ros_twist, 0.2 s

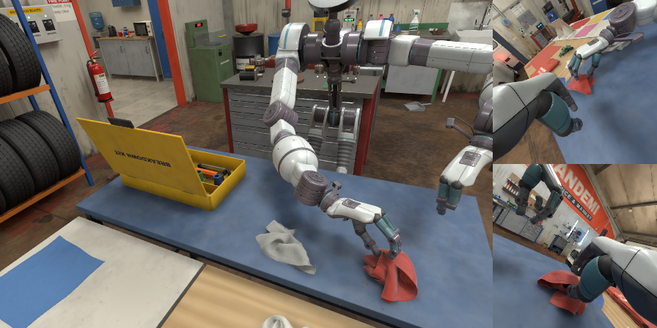R 935 343 60, 25 60 -76, 31 70 65, 32, tips 21 32 154, 30 84 154, 6 85 155. L 782 475 131, 1 0 -100, -92 39 -1, 9, tips 21 -38 153, 23 -79 155, 9 -55 93. Base. Camera 1564 294 668, -76 -41 -51, -44 89 -7

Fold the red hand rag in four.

right_twist: {linear: {x: 0.004, y: 0.020, z: -0.002}, angular: {x: 0.00, y: 0.00, z: 0.00}}
right_gripper: {position: 0.032}
right_thumb: {thumb_x: 0.000, thumb_y: 0.000, thumb_z: 0.000}
right_index: {index_x: 0.000, index_y: 0.000, index_z: 0.000}
right_middle: {middle_x: 0.000, middle_y: 0.000, middle_z: 0.000}
left_twist: {linear: {x: 0.000, y: 0.000, z: 0.000}, angular: {x: 0.00, y: 0.00, z: 0.00}}
left_gripper: {position: 0.009}
left_thumb: {thumb_x: 0.000, thumb_y: 0.000, thumb_z: 0.000}
left_index: {index_x: 0.000, index_y: 0.000, index_z: 0.000}
left_middle: {middle_x: 0.000, middle_y: 0.000, middle_z: 0.000}
cmd_vel: {linear: {x: 0.000, y: 0.000}, angular: {z: 0.00}}
